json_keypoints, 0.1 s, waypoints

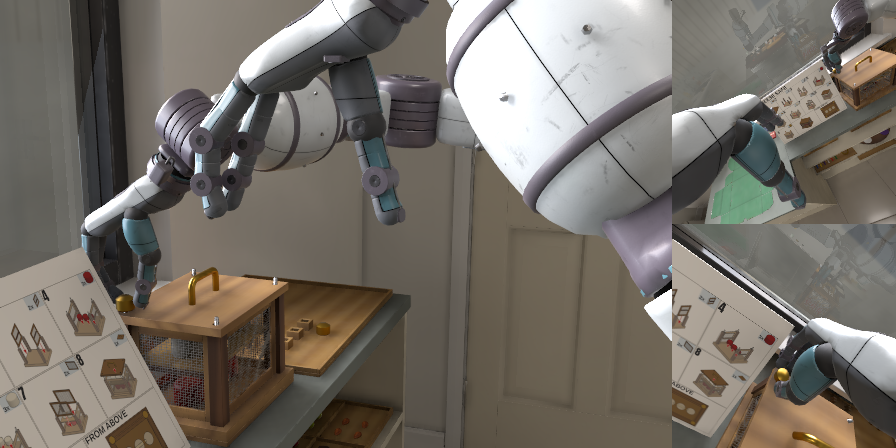R 838 224 192, -3 -1 -100, 100 0 -3, 24, tips 21 36 153, 34 80 155, 9 80 155. L 459 546 410, 0 1 -100, -100 2 0, 119, tips 21 14 152, 30 -130 154, 6 -130 154. Base. Camera 230 1171 543, 30 -93 -23, -95 -31 0
{"right": {"points": [841.5, 225.8, 312.0, 815.8, 224.2, 192.8, 859.9, 224.2, 191.4], "thumb": [20.5, 35.6, 153.1], "index": [33.8, 80.2, 154.6], "middle": [8.8, 80.1, 154.5]}, "left": {"points": [459.4, 545.5, 530.5, 389.9, 547.9, 410.5, 528.8, 544.7, 410.4], "thumb": [21.4, 13.5, 151.9], "index": [29.9, -129.6, 153.6], "middle": [5.8, -130.1, 154.5]}, "base": [0.0, 0.0, 0.000]}

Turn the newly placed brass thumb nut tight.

{"right": {"points": [841.9, 225.7, 312.3, 819.2, 222.5, 193.1, 856.0, 227.1, 191.7], "thumb": [21.2, 38.8, 153.2], "index": [33.8, 75.9, 154.6], "middle": [8.8, 76.0, 154.5]}, "left": {"points": [459.6, 545.4, 530.4, 390.0, 547.8, 410.4, 528.9, 544.6, 410.3]}, "base": [-0.2, 0.1, 0.001]}
